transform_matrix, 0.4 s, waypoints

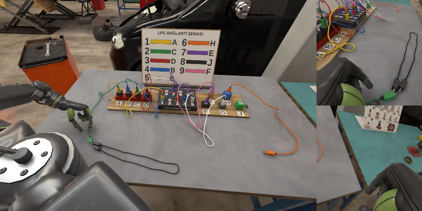R 493 -394 1038, 4 17 -99, 98 -17 1, 12, tips 15 28 124, 15 66 125, 6 44 74, -10 40 66, -21 39 60. L 174 531 868, -25 -59 -77, -92 39 1, 12, tips 15 -28 124, 15 -66 125, 6 -43 74, -10 -40 66, -22 -39 59. Base. Head 39 45. Camera 83 52 1376, 55 44 -71, 63 -78 0
right matrix: 0.171 0.985 0.036 0.493 0.970 -0.175 0.169 -0.394 0.172 0.006 -0.985 1.038; gripper: 0.012; thumb: 0.015 0.028 0.124; index: 0.015 0.066 0.125; middle: 0.006 0.044 0.074; ring: -0.010 0.040 0.066; little: -0.021 0.039 0.060
left matrix: -0.293 -0.922 -0.252 0.174 -0.712 0.386 -0.586 0.531 0.638 0.008 -0.770 0.868; gripper: 0.012; thumb: 0.015 -0.028 0.124; index: 0.015 -0.066 0.125; middle: 0.006 -0.043 0.074; ring: -0.010 -0.040 0.066; little: -0.022 -0.039 0.059
base: 0.000 0.000 0.000
head: 0.680 0.790

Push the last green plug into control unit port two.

right matrix: 0.171 0.985 0.036 0.492 0.970 -0.175 0.169 -0.394 0.173 0.006 -0.985 1.038; index: 0.014 0.066 0.125; middle: 0.006 0.044 0.075; ring: -0.010 0.041 0.066; little: -0.021 0.039 0.059
left matrix: -0.299 -0.919 -0.257 0.158 -0.710 0.394 -0.584 0.493 0.638 0.008 -0.770 0.836; thumb: 0.015 -0.027 0.125; ring: -0.010 -0.041 0.065; little: -0.021 -0.039 0.059
